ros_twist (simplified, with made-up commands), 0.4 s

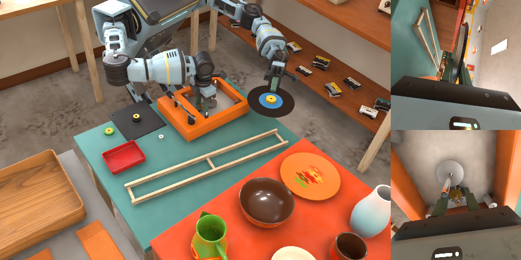R 552 -237 35, 0 1 -100, 97 -24 0, 39. L 765 -73 132, 43 -90 -1, 1 0 100, 13. Camera 1231 -1097 1030, -44 54 -72, 75 66 3

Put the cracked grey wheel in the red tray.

right_twist: {linear: {x: 0.001, y: 0.001, z: 0.074}, angular: {x: 0.00, y: 0.00, z: 0.00}}
right_gripper: {position: 0.000}
left_twist: {linear: {x: 0.000, y: 0.000, z: 0.000}, angular: {x: 0.00, y: 0.00, z: 0.00}}
left_gripper: {position: 0.000}
